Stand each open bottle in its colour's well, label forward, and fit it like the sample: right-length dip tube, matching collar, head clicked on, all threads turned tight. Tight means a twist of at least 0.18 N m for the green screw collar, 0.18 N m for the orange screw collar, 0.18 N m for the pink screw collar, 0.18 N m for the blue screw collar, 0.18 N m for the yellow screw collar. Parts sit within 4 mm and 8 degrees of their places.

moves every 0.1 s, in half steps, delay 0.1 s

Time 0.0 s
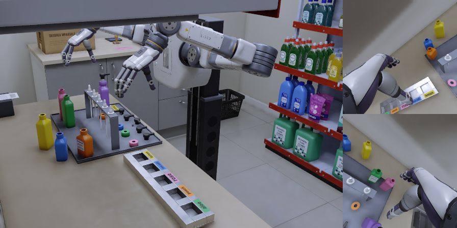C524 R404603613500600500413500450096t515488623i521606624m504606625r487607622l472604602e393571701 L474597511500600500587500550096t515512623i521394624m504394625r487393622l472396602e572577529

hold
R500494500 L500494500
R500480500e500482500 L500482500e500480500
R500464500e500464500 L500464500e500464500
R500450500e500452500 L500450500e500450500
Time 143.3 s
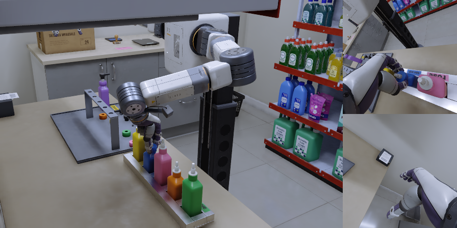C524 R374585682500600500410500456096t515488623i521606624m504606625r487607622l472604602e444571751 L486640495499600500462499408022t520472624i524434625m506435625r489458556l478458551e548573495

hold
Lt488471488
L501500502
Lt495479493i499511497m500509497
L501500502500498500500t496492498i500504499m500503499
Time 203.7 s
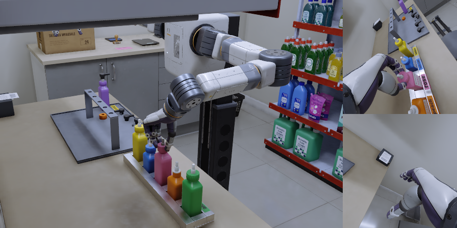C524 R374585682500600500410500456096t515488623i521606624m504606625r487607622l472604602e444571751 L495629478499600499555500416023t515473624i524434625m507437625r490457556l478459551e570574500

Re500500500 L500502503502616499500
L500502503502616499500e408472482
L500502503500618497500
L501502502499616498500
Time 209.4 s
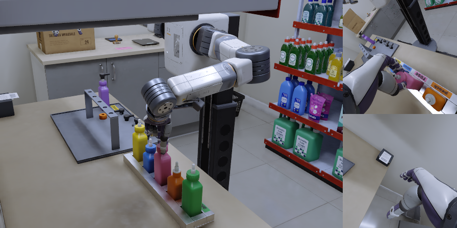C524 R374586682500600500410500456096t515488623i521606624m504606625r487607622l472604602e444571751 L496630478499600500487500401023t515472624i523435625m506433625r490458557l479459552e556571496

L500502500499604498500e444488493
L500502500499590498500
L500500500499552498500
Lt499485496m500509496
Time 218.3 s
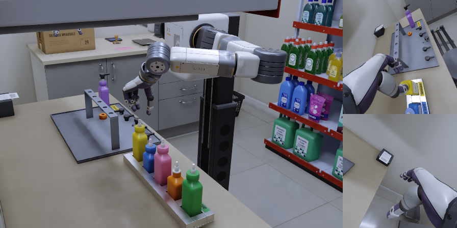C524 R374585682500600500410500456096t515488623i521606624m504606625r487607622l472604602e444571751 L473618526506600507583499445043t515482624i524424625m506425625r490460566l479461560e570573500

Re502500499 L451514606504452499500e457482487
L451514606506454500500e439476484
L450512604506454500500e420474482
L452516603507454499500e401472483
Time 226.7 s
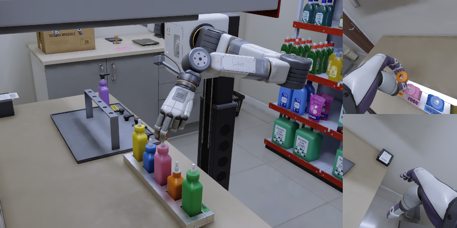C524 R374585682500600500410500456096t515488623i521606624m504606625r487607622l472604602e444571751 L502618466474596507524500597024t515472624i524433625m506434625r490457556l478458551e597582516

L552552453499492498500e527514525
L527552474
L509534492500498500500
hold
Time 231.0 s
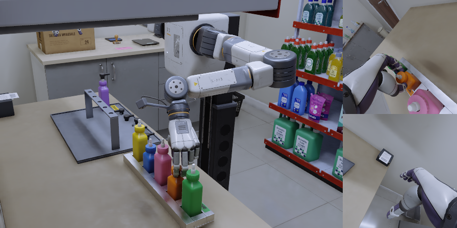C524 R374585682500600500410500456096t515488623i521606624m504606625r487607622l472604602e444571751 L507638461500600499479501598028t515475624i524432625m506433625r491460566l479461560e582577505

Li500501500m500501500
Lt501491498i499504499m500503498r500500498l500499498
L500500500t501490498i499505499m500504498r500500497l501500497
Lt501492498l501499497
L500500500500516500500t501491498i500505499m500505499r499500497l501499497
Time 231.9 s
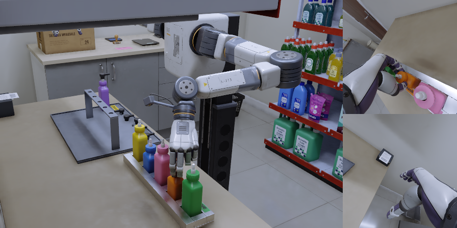C524 R374585682500600500410500456096t515488623i521606624m504606625r487607622l472604602e444571751 L507638461501600500532499595025t516473624i524433625m506434625r490459559l479460554e591580511

L501500502500598503500t499482495i499510497m500509497r500499497l500499498e542494533
L500500500501592502500l500499498e524468516
L500500500500584500500r500499498
L500500500500578500500l500499499
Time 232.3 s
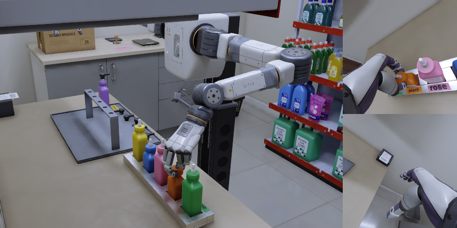C524 R374586682500600500410500456096t515488623i521606624m504606625r487607622l472604602e444571751 L506638461501600500582499558024t515473624i524434625m506434625r490458557l478459551e596576515

L502500499500576503500
L500500497501578502500
L499500498500582500500
L498500501500588500500
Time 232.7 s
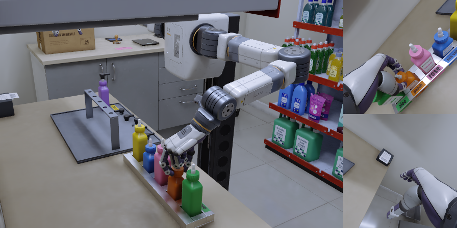C524 R374585682500600500410500456096t515488623i521606624m504606625r487607622l472604602e444571751 L507639461500600500600500506024t515473624i524434625m506434625r490458556l478458551e593577512

L498502501500598500500
L498500501500608500500
L497500500500612500500
L500500500500612500500
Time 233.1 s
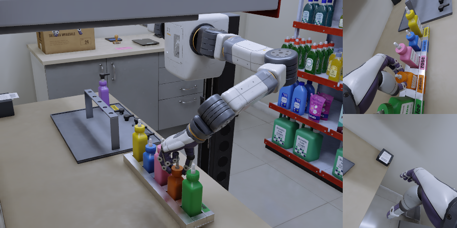C524 R374585682500600500410500456096t515488623i521606624m504606625r487607622l472604602e444571751 L506639461500600500583500444024t515473624i524434625m506434625r490458556l478458551e578576503

L500502500500610500500
L498502501500610500500
Re502500499 L498502501500612497500e395488474
L500502500500612497500
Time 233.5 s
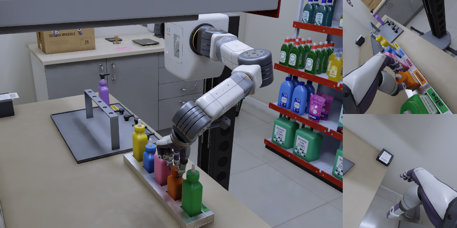C524 R374585682500600500410500456096t515488623i521606624m504606625r487607622l472604602e444571751 L506639461499600500510500401024t515473624i524434625m506434625r490458556l478458551e557574496

L500500500499612498500
L501502502500592497500
Re502500499 L501500502500552497500e475492498
hold
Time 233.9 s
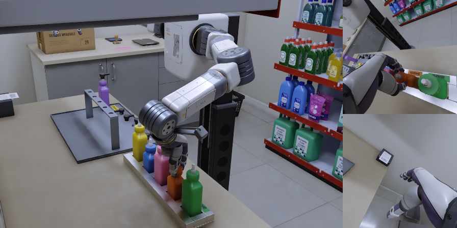C524 R374586682500600500410500456096t515488623i521606624m504606625r487607622l472604602e444571751 L506639461500600501459501409024t515473624i524434625m506434625r490458556l478458551e546573495

hold
hold
Lt500490497i499505499m500505498
L500500500500494500500t500499500i500501500m500501500
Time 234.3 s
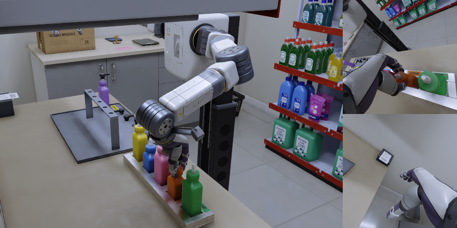C524 R374585682500600500410500456096t515488623i521606624m504606625r487607622l472604602e444571751 L506639461500600501460500409024t515473624i524434625m506434625r490458556l478458551e546572495

L500500500500470500500t500502500i500498500m500498500
L503500500500442500500t500503500i500496500m500496500
L503500500500416500500t500505500i500494500m500494500r500501502l500501501
L503502500500398500500t500505500i500494500m500495500r500501504l501502503
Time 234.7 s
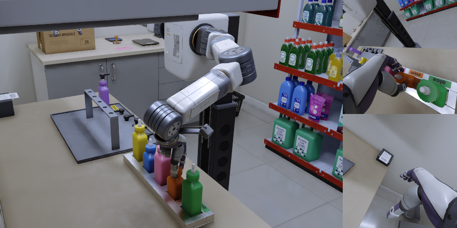C524 R374586682500600500410500456096t515488623i521606624m504606625r487607622l472604602e444571751 L506639461500600500504500400035t515478624i524429625m506428625r490459557l478459552e551574495

L502500499498388501500t500503500i500497500l501502506
L502500499498386501500r500501506
L501498502498386501500l500500503
L500500503500388500500r500500504l500500502
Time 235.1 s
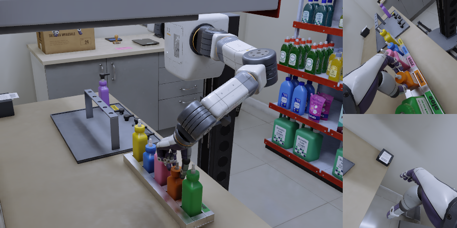C524 R374585682500600500410500456096t515488623i521606624m504606625r487607622l472604602e444571751 L507639461501600500575499434039t515480624i524427625m506426625r490460564l479460557e571575500

Re498500501 L498500501498386501500r500500502l500500502e606516551
L500500500498388501500r500500502
L498500501500394503500
L500500500498404501500l500501501e558484540
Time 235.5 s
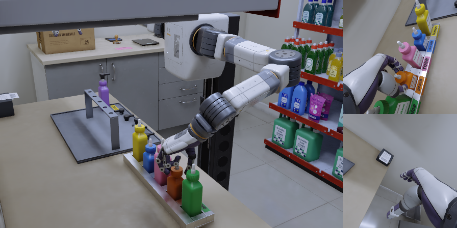C524 R374585682500600500410500456096t515488623i521606624m504606625r487607622l472604602e444571751 L507639461501600500600499496039t515480624i524427625m506426625r490460566l479460559e590577510

Re498502501 L500500500498412501500
Re499506498 L498498501498422501500e526468520
L498500501500428500500
L497500503500430500500
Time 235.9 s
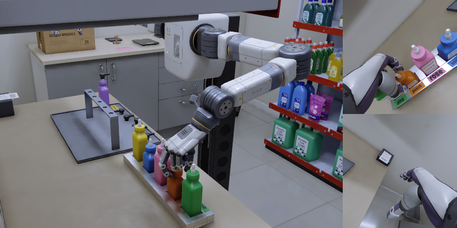C524 R374585682500600500410500456096t515488623i521606624m504606625r487607622l472604602e444571751 L507639461501600500586499550039t515480624i524427625m506426625r490460566l478461560e595572514

L498500501500426500500
L500500500500424500500e489506491
L500500497498418501500
L499500496498406501500
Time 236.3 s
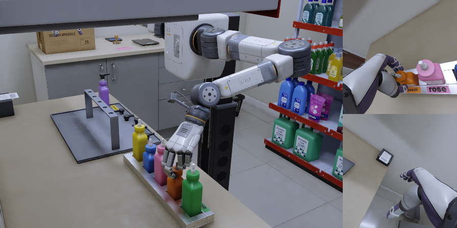C524 R374585682500600500410500456096t515488623i521606624m504606625r487607622l472604602e444571751 L507639461501600501548499587039t515480624i524427625m506426625r490460566l478461560e594572513

L499500498500408500500
L499500498500442500500
hold
hold
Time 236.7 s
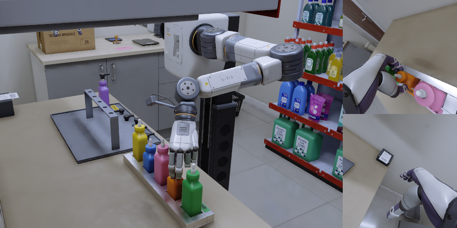C524 R374586682500600500410500456096t515488623i521606624m504606625r487607622l472604602e444571751 L506639461500600500508500600039t515480624i524427625m506426625r490460566l478461560e588573508

hold
L500500500
hold
L497500500
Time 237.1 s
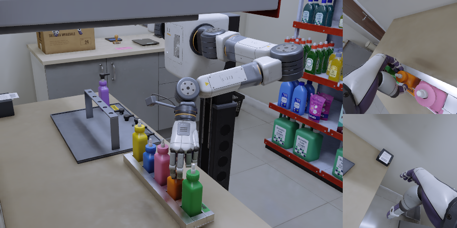C524 R374585682500600500410500456096t515488623i521606624m504606625r487607622l472604602e444571751 L507639461500600501508499600039t515480624i524427625m506426625r490460566l478461560e587573508

hold
L500500500
hold
hold
L499502498t500496500i500505500m500505500
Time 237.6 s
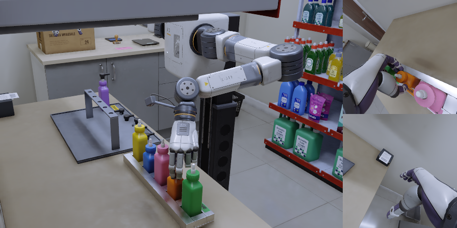C524 R374585682500600500410500456096t515488623i521606624m504606625r487607622l472604602e444571751 L506639461500600501508499600039t515480624i524427625m506426625r490460566l478461560e587573508

L500502497
Lt500496500i500505500m500505500
L502500499500504500500t500497500i500505500m500505500
L500500500500526500500t500497500
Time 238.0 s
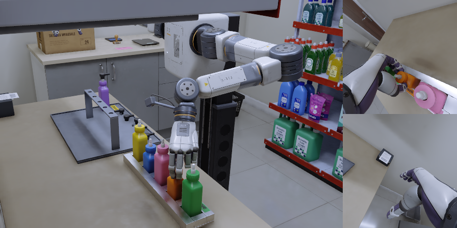C524 R374585682500600500410500456096t515488623i521606624m504606625r487607622l472604602e444571751 L506639461500600501509499600028t515476624i524433625m506433625r490460566l478461560e587573508

L501500502500554500500t500501500i500501500m501500500
L501500502500574500500t500494499i499503499m500502499r500500499l501500499
L501500502500582500500t501486497i499507498m500505498r500500497l501500497
L500500500500580500500t501480495i499509498m499509497
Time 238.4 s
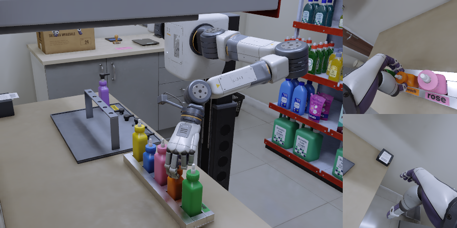C524 R374585682500600500410500456096t515488623i521606624m504606625r487607622l472604602e444571751 L506639461501600501552499585026t515475624i524433625m506434625r490460565l479461559e593571513

L502500499500578500500i499510497r500500497l501500497e511496509
L499500498500574500500t501481495i498512497m500509497r500500497l501499497
L500500500498572501500t500484496i498510497m500508497
L500500500500574500500t500486497i499509498m500507498r500500497l500500498
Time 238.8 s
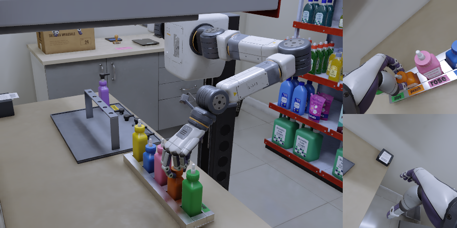C524 R374585682500600500410500456096t515488623i521606624m504606625r487607622l472604602e444571751 L507639461501600500591499542025t516474624i524434625m506435625r491460561l480460555e595570514

L500500500500576500500t500487497i499508498m500506498l500500498
L498500501501580502500r499500497l500500498
L498500501501588502500l500499498
L498500501500600500500
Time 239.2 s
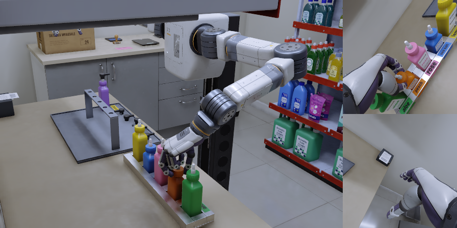C524 R374585682500600500410500456096t515488623i521606624m504606625r487607622l472604602e444571751 L507639461501600500599499484025t515475624i524434625m506435625r490460558l479460552e589573509

L500500500500608500500t500485496r500499499l500499499
L500502500500612500500t500483495i499509497m500507497l500499499
L497500500500614500500t500481494i499511497m500508497r500498499
L497502500500614500500t500480494l500499499
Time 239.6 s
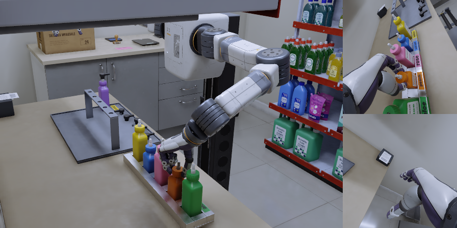C524 R374585682500600500410500456096t515488623i521606624m504606625r487607622l472604602e444571751 L506639460500600499566500425024t515474624i524434625m506435625r490459557l478459551e571576500

L500502500500614500500i498511497m500509497e396504469
L501502502499614498500t501481495r500499499
L500500500499614498500
L501502502499612496500
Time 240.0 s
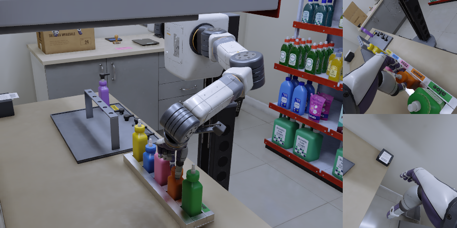C524 R374586682500600500410500456096t515488623i521606624m504606625r487607622l472604602e444571751 L506640461498600500482500402024t514474624i524434625m506435625r490458556l478458551e552577495

L500500500499574496500
L500500500499532498500
Lt501483495i498510497m500508497
Lt501487497i499508498m500506498
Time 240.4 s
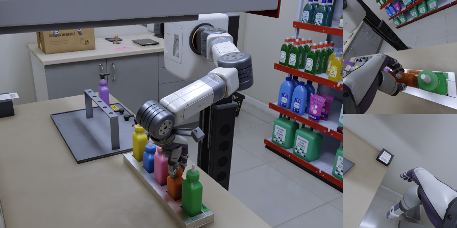C524 R374585682500600500410500456096t515488623i521606624m504606625r487607622l472604602e444571751 L506640461499600500460499408025t514474624i524434625m506435625r490458556l478458551e548577495

hold
hold
Li498508498
Lt501492498i499504499m500503499
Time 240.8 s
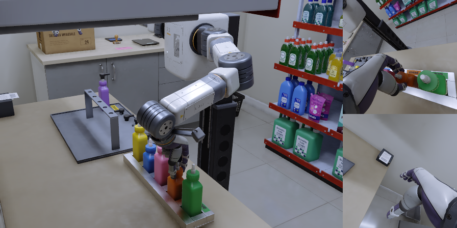C524 R374586682500600500410500456096t515488623i521606624m504606625r487607622l472604602e444571751 L506640461499600500460499408025t515474624i524434625m506435625r490458556l478458551e548577495

L502500499500498500500t500499500i500501500m500501500
L500500500500486500500t500502500i500498500m500498500e502494499
L500500500500460500500t500504500i500496500m500496500
L500500500500432500500t500506500i500492500m500492500r500501502l500501501
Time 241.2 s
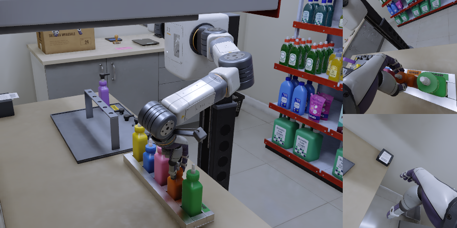C524 R374585682500600500410500456096t515488623i521606624m504606625r487607622l472604602e444571751 L506640461499600499472499404030t514477624i524432626m506433626r490458556l478458551e549576495

L503500500500408500500t500504500i500494500r500501504l500502504
L503500500500396500500t500501500l501502506
L503500500500390500500r500501506l500500504
L500498500501390502500l500500502
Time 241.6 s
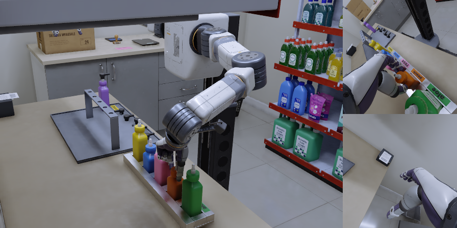C524 R374585682500600500410500456096t515488623i521606624m504606625r487607622l472604602e444571751 L507640461501600499548499413039t514480624i524426626m506426626r490459562l478460556e562576497

L500498500500390503500t501500500r500501505l500500502
L500498500498390501500r500500502e603492543
L501500502498390501500r500500502
Re497504500 L498498501500392503500l501500501e587496549
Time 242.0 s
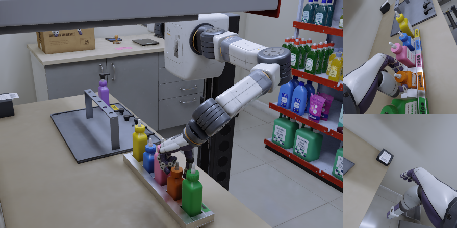C524 R374586682500600500410500456096t515488623i521606624m504606625r487607622l472604602e443572751 L507640460502600499593498462039t515480624i524426626m506426626r490460565l478460558e582575505

L498498501500400503500
L498500501498406501500l500500501
L501500502498418501500
L498498501498426501500l500501501
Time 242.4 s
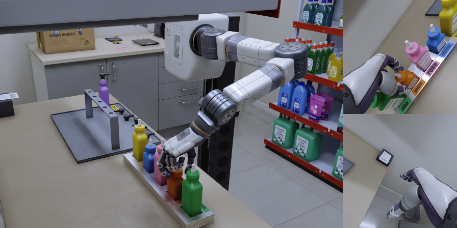C524 R374585682500600500410500456096t515488623i521606624m504606625r487607622l472604602e443572751 L507640461501600500596499528039t515480624i524426626m506426626r490460566l478460559e593571513

L498500501500434500500
L498500501500432500500
L499500498501432502500
L499500498498432501500
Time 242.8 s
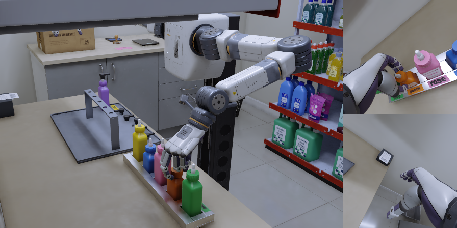C524 R374585682500600500410500456096t515488623i521606624m504606625r487607622l472604602e443572751 L507640461501600501568499573039t515480624i524426626m506426626r490460566l479461559e594568514

L499500498500424500500
L499500498500412500500
L499500498498402501500
L499500498497394500500
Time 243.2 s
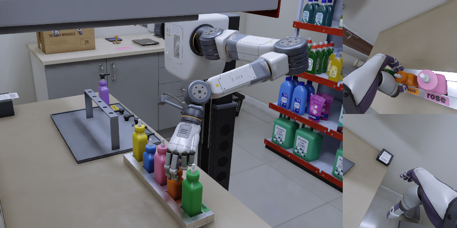C524 R374585682500600500410500456096t515488623i521606624m504606625r487607622l472604602e443572751 L506640461500600500512500599039t515480624i524426626m506426626r490460566l479461559e589570510

L499500498499406498500
L499500498502446499500
L500500500502482499500
hold
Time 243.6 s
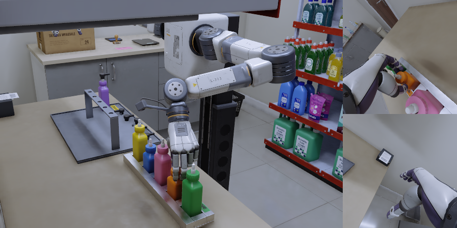C524 R374586682500600500410500456096t515488623i521606624m504606625r487607622l472604602e443572751 L506640460500600500479500598039t515480624i524426626m506426626r490460566l479461559e581573504

hold
hold
L500502500t500497500i499505500m500504500
Lt500488500i499513500m500513500
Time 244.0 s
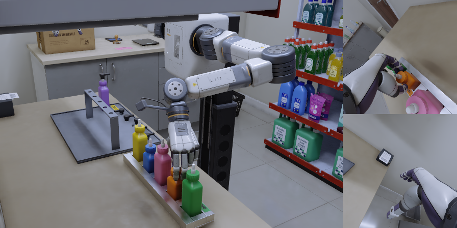C524 R374586682500600500410500456096t515488623i521606624m504606625r487607622l472604602e443572751 L506640461500600500479500598038t515480624i524427626m506427626r490460566l479461559e580573504

Li500512500
Lt500494499i500504499m500503499
Lt501483495i499506497m500506496r500500497l500499498
Lt503471489i498511495m500511493l501500497
